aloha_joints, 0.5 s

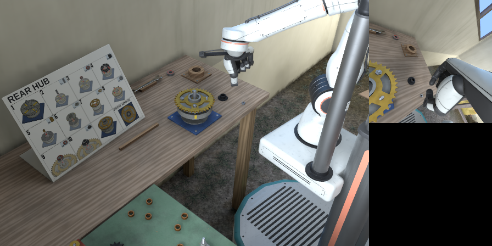R joints -46 -15 132 -68 90 76, 385 127 130, -7 -14 -99, 72 -69 5, 4, tips 25 48 154, 26 85 157, 9 62 105, -14 57 94, -30 56 84. Torso joints 394. Base. Camera -481 1053 957, 61 -47 -64, -62 -78 -1
[-0.802, -0.254, 2.298, -1.187, 1.576, 1.320, 0.03, 0.025, 0.048, 0.154, 0.026, 0.085, 0.157, 0.009, 0.062, 0.105, -0.014, 0.057, 0.094, -0.030, 0.056, 0.084, 0.394, 0.000, 0.000, 0.000]

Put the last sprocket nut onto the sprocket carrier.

[-0.708, -0.220, 2.473, -1.152, 1.438, 1.543, 0.03, 0.025, 0.049, 0.154, 0.026, 0.086, 0.157, 0.009, 0.062, 0.105, -0.014, 0.057, 0.093, -0.030, 0.056, 0.084, 0.394, 0.000, 0.000, 0.000]
